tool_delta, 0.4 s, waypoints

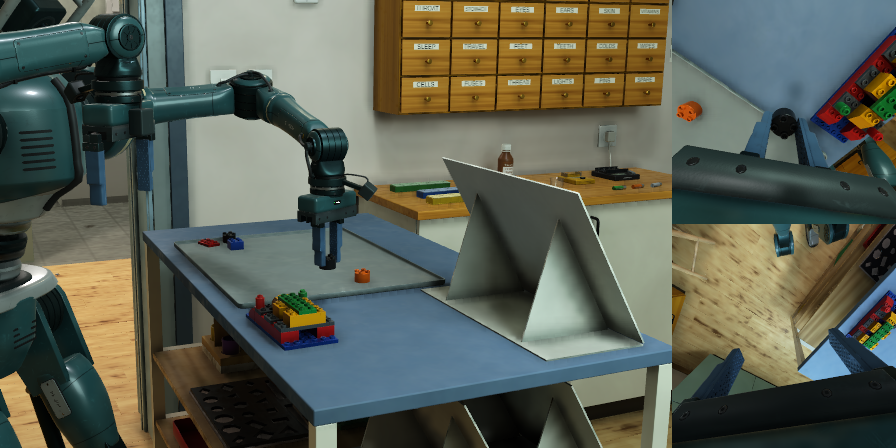R -297 217 1229, 0 100 0, 32 0 95, 110. L -14 409 1599, 1 100 0, -67 0 -74, 30. Base. Camera 503, 0 21 98, 100 0 0

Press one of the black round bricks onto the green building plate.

R500500500 L575620494499500489491
